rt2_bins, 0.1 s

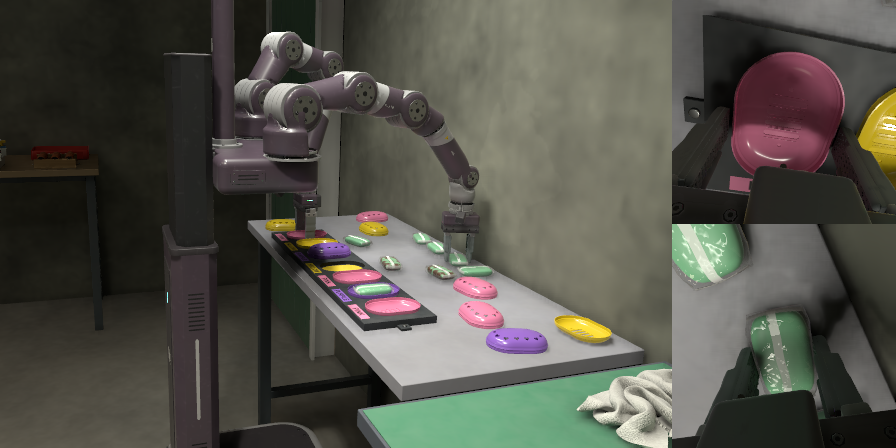R 567 -69 20, 0 1 -100, 94 -34 0, 49. L 227 258 28, 0 0 -100, 1 -100 0, 93. Base. Camera -327 -1597 520, 32 92 -23, 94 -33 3

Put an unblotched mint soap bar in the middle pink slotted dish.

0 128 128 137 128 128 128 132 128 128 137 128 128 128 3 128 128 128
